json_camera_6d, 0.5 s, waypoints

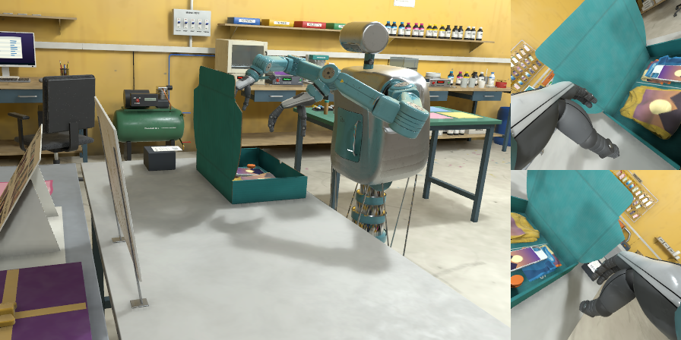R -74 -270 2169, -16 97 18, -79 -1 -61, 48, tips 15 16 125, 22 79 126, 4 78 126. L 106 -132 1679, -17 95 27, 99 16 5, 90, tips 15 6 124, 21 -99 125, 4 -99 126. Base. Camera 568, 5 -96 -27
{"right": {"position": [-0.074, -0.270, 2.169], "rotation": [0.589, 0.241, -0.771, -0.793, -0.011, -0.609], "gripper": 0.048, "thumb": [0.015, 0.016, 0.125], "index": [0.022, 0.079, 0.126], "middle": [0.004, 0.078, 0.126]}, "left": {"position": [0.106, -0.132, 1.679], "rotation": [-0.004, -0.271, 0.963, 0.985, 0.165, 0.051], "gripper": 0.090, "thumb": [0.015, 0.006, 0.124], "index": [0.021, -0.099, 0.125], "middle": [0.004, -0.099, 0.126]}, "base": [0.000, 0.000, 0.000]}

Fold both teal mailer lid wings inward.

{"right": {"position": [-0.074, -0.271, 2.169], "rotation": [0.589, 0.242, -0.771, -0.793, -0.011, -0.609], "gripper": 0.048, "thumb": [0.015, 0.016, 0.125], "index": [0.021, 0.079, 0.126], "middle": [0.004, 0.078, 0.126]}, "left": {"position": [0.131, -0.128, 1.622], "rotation": [-0.150, -0.278, 0.949, 0.970, 0.145, 0.195], "gripper": 0.090, "thumb": [0.016, 0.006, 0.124], "index": [0.021, -0.099, 0.125], "middle": [0.005, -0.099, 0.126]}, "base": [0.000, 0.000, 0.000]}
